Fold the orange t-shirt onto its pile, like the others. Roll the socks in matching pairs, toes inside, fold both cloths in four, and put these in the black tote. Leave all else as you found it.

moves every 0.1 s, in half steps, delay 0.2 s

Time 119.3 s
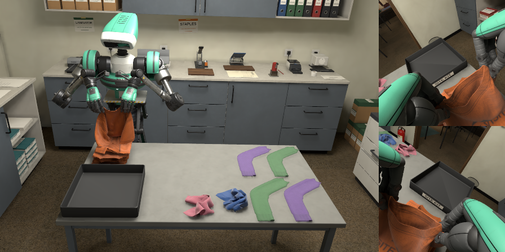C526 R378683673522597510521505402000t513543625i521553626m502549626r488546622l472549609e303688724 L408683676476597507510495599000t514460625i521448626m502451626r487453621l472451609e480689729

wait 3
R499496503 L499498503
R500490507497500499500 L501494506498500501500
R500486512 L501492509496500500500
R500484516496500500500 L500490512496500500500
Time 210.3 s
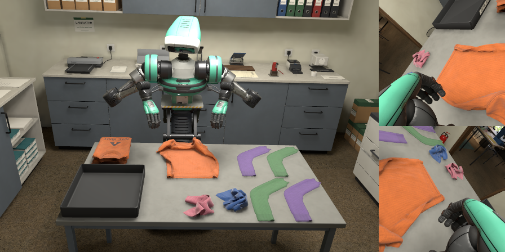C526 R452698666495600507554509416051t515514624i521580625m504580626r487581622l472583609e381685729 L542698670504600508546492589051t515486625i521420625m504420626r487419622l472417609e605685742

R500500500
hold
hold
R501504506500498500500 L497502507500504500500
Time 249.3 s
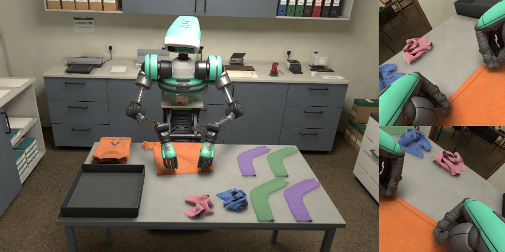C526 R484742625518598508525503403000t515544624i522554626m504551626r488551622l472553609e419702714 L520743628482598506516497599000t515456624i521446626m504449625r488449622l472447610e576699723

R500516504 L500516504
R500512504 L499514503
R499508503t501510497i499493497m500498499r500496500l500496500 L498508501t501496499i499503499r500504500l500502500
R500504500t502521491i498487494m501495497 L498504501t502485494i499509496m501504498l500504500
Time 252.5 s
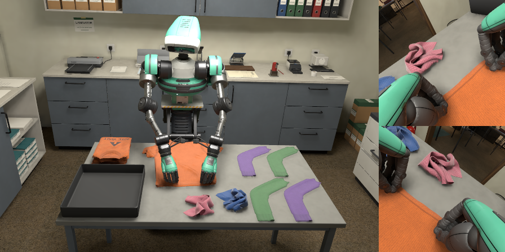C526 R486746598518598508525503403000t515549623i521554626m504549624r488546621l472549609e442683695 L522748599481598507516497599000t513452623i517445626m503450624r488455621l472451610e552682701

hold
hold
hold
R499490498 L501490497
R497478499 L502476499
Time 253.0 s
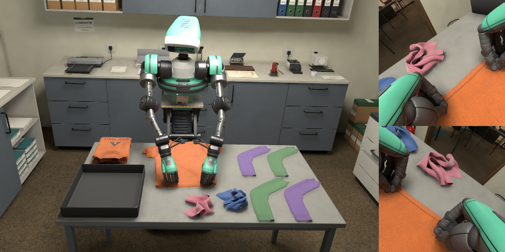C526 R486746597518598508525503403000t515549623i521554626m504549624r488546621l472549609e443681695 L522747598482598506516497599000t513452623i517445626m503450624r488454621l472451610e551681700

R497464502 L504462502
R494454506t504525487i498481492m500493496 L504454507t506475487
R494448509t503517491i499486494m500496497r500503500l500502500 L504448510t505483492i503515494m501504498r500498500l500498500
R492446510499498503500t501502498i499493497m500500499r500505500l500505500 L506448513501502497500t503497498i503508497m501500499r500494500l500495500
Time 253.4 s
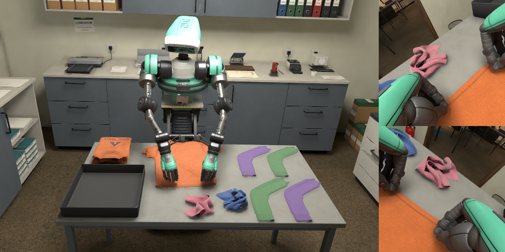C526 R485740598518598508525503403000t515549623i522554626m504550625r488547622l472549609e439683695 L523740598482598506516497599000t513452623i517445626m503450624r488453622l472451610e555682701

R489448513499498506500t500486501i499504499m500507500r500511500l499512501 L508448516501502494500t502514501i503496500m500491501r500487500l499489501
R486450520500498507500t500490502i499501500m500504501r500505500l500505500 L511448522500502493500t501509501i501500500m500496501r500494500l500494500
R481450530501498509500t500487501i499506500m500508501r500508500l499508500e458506507 L513448532499502491500t500512501i501494500m500492501r500492500l501496499e547504516
R476448538499496510500t500494501i499504500m500504501r500504500l501504499 L514448543499504491500t500506501i501497500m500497500r500497500l501496499
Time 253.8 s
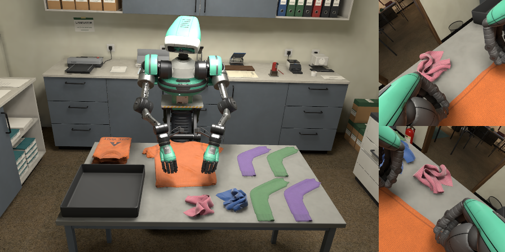C526 R484730600515599507526503403000t515543623i522555625m504553624r488554622l472557610e434685696 L524731601484599506517496599000t515458623i520444625m504445625r488444622l472444610e560683702

R472448546498496508500t500491500i499508499m500509500r500508500l500509500 L517448551499504491500t500509501i500492500m500492500r500492500l500491500
R467448553500496507500t500497501i499502500m500503500r500503500l501503500 L519446558500504493500t500503500i500498500m500497500r500497500l500495500
R462448561501496509500t500493500i500506500m500507500r500507500l500507500 L522446566502502492500t500506500i500494500m500493500r500493500l500492500
R461446566499496510500t500497500i500503500m500503500r500503500l500503500 L523446572501502490500t500501500i500499500m500498500r500498500l500498500
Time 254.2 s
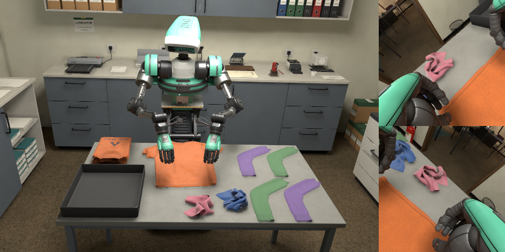C526 R478719609508599506528503404014t515532624i521561625m504561625r488561622l472564609e424687699 L528720610491600505519497598015t515468624i521438626m504439625r488438622l473437609e571685707

R456448574499498510500t500493500i500508500m500508500r500508500l500508500 L525446579501504490500t500507500i500493500m500493500r500494500l500493500
R454450575500498507500t500498500i500502500m500502500r500502500l500502500 L527448582502504492500t500502500i500498500m500498500r500498500l500498500
R460458562501498506500t500494500i500506500m500506500r500506500l500506500 L523458568501502494500t500507500i500493500m500493500r500493500l500493500
R473470545t500490500i500510500m500509500r500510500l500509500 L516472549502502496500t500511500i500490500m500490500r500490500l500489500
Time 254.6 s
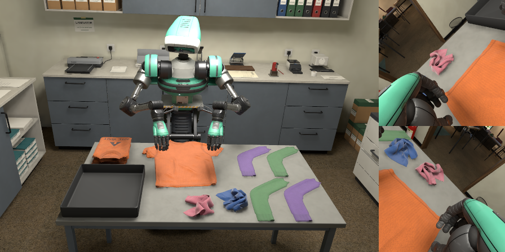C526 R469708624501600504529504404026t515527624i521568625m504568625r488568622l472570609e412689705 L533708626498600505520496598025t515473624i521433626m504433625r488433622l473431609e582686714

R486486523502498503500t500488500i500512500m500512500r500511500l501512500 L507484524t500512500i500488500m501488500r500489500
Rr500508500 L502496508502502499500r500492500l500492500
L502500499
Lm500499500
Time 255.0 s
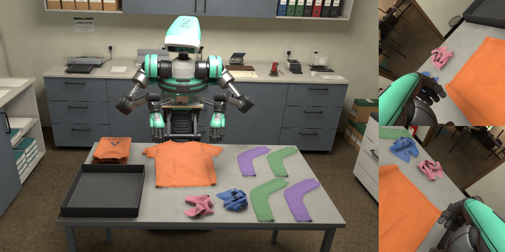C526 R464703632498600505530505405047t514516624i521578625m504578625r488578622l472581610e404689709 L536703635501600505521495598047t515484624i521422626m504422625r488422622l473420609e589685719

hold
hold
R501498502
L500498500
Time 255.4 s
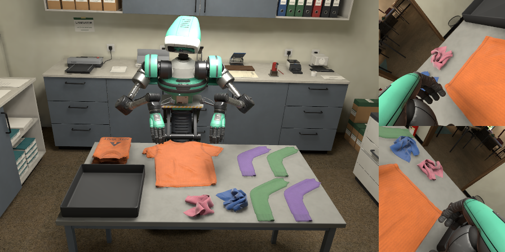C526 R464703632498600505530505405051t514514624i521580625m504580625r488580622l473583609e404689708 L536703635501600505521495598052t515486624i521420626m504420625r488419622l472417609e589685719

hold
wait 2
R493502511500494500500 L505502511500506500500
R486504523500486500500i500499500m500499500l500499500 L510504524502514499500i500501500m500501500r500501500l500501500
R476504534501478502500 L515504540502522499500
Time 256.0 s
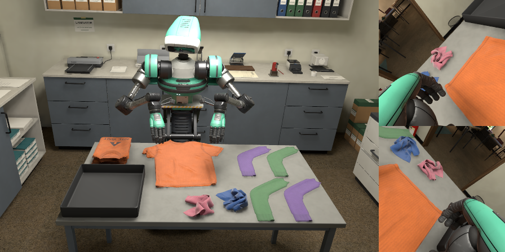C526 R464703632498600505531505405051t514514624i521580625m504581625r488580622l473583609e405689708 L536703635501600505522495597052t515486624i521420626m504420625r488419622l472417609e589685719

R472506543504472502500t501501500i500500501m501500500r500499500 L519504550502526499500t500499500m499500500l500501500
R472506546504470502500i500499500m500499500l500499500 L521508553503530498500m500501500
R471508544503470501500r500498500 L521508550503530498500m500501500r500501500l500501500
R468508543503470501500t500505500i500497500m500498500r500499500 L521508550503530498500t501495500i500503500
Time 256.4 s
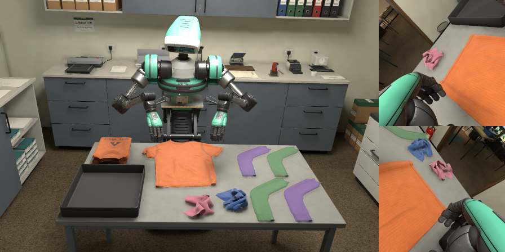C526 R459704640496600506547507412051t515514624i521580626m504580625r488580622l473582609e398689713 L540704644503600506538493592051t515486624i521421626m504420625r488420622l472418609e595685725

R469508545504470502500t500502500i500499500r500499500 L521508550503530498500t500498500i500502500m500502500r500502500
R469508545502470503500t500504500i500498500l500499500 L521508550503530498500t500496500i500502500l500501500
R471508544502470503500t499500500r500499500 L521508550503530498500t500501500m500501500
R471508544504470502500t500499500i500499500m500499500l500499500 L521508550503530498500t500501500l500501500e532474541
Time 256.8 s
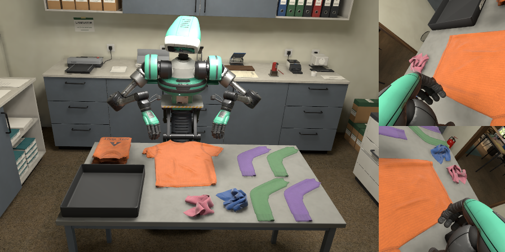C526 R453706649493600506565509425046t515517624i521577626m504578625r488579622l473581609e389688721 L545706655506600507558491581046t515483624i521423626m504422625r488421622l472419609e603683734

R469508545504470502500t500499500m499500500r500498500l500499500 L521508550503530498500t501500500i500501500r500501500l500502500
R469508545504472502500m500499500r500499500l500499500 L522508552503528498500t500499500m500501500
R472508543504472502500r500499500l500499500 L521508550503528498500t500500501m500501500
R477506535504476502500m500499500 L517506539503524498500t500499500
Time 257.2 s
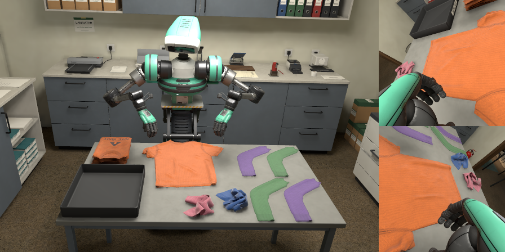C526 R445708660490599506582512444045t515517624i521576625m504578625r488577622l473580609e380685731 L550708667510599507576488564045t515483624i521424626m504423625r488423622l472421609e611676745

R484504524503484501500m500499500 L511504526504516500500
R492502510e488488507 L506502513503508501500
R497500502501498502500
L500500500t500501500
